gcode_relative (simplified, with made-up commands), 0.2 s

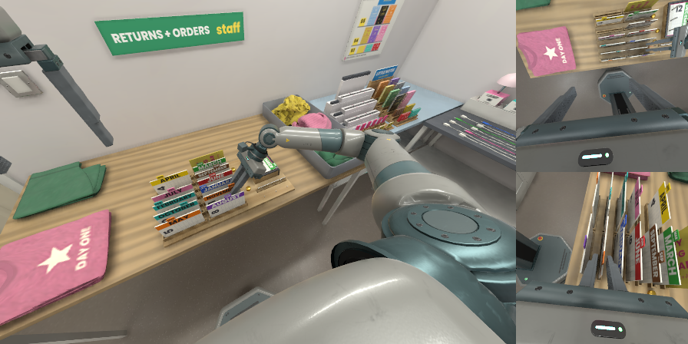R 530 -134 904, 0 61 -79, 100 -2 -1, 21. L 461 154 1279, 0 0 -100, 0 -100 0, 128. Base. Camera 125 -37 1463, 59 -31 -75, -46 -89 0

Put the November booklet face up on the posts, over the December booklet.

T1 G91 G1 X0.0 Y0.0 Z0.0 A0.0 B0.0 C0.0 S0.2
